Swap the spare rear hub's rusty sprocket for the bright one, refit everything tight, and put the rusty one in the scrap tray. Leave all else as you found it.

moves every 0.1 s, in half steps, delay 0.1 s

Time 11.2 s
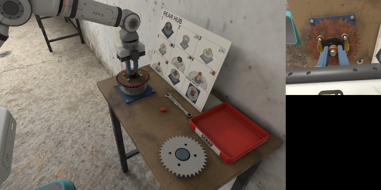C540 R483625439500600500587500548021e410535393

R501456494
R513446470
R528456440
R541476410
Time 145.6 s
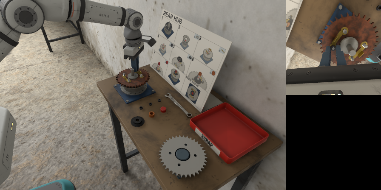C540 R486627449500600500471500404012e413543399

R501500494501394502500
R502498496501402502500
R500496497500438500500
R502492499500476500500
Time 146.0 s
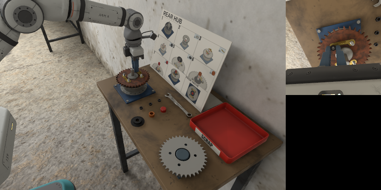C540 R486627448500600500549500413012e413542398

hold
hold
R500496500500512497510
R500500500500528497506
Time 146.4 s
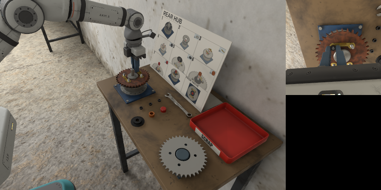C540 R486627448499600500552500415012e413542398

R500500500500558500500
R500500503500584500500
R499500506500596500500
R498500504500598500500
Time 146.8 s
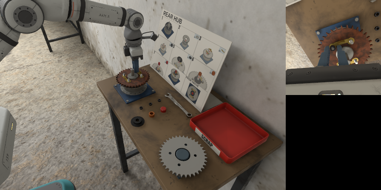C540 R486627448500600500517500402018e413542398

R500500503500600500500
R501500502500588500491
R500500500500516500500
R499500498500440500500
